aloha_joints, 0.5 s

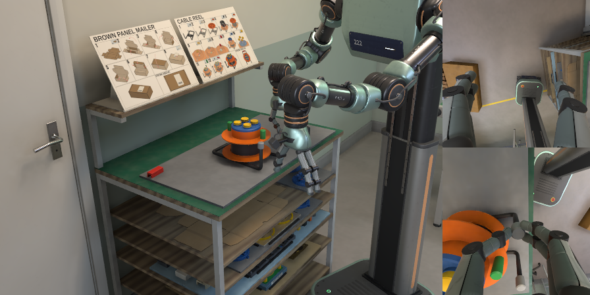R joints -32 42 130 38 -89 -84, 259 -319 133, -2 6 -100, -32 94 6, 12, tips 0 -14 144, 12 14 146, -12 16 146. L joints 53 0 54 0 -107 90, 656 237 269, 0 0 -100, 0 -100 0, 126, tips 0 75 145, 12 -74 147, -12 -74 147. Torso joints 903. Base. Camera 1397 1113 853, -47 -79 -40, -85 52 -4
[0.922, -0.001, 0.940, -0.002, -1.862, 1.572, 1.00, 0.000, 0.075, 0.145, 0.012, -0.074, 0.147, -0.012, -0.074, 0.147, -0.562, 0.732, 2.263, 0.661, -1.552, -1.461, 0.10, 0.000, -0.014, 0.144, 0.012, 0.014, 0.146, -0.012, 0.016, 0.146, 0.903, 0.000, 0.000, 0.000]

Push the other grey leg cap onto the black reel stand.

[0.936, -0.004, 0.912, -0.005, -1.851, 1.573, 1.00, 0.000, 0.075, 0.145, 0.012, -0.074, 0.147, -0.012, -0.074, 0.147, -0.542, 0.626, 2.183, 0.589, -1.548, -1.558, 0.00, 0.000, 0.019, 0.124, 0.012, -0.012, 0.133, -0.012, -0.011, 0.133, 0.902, 0.000, 0.000, 0.000]
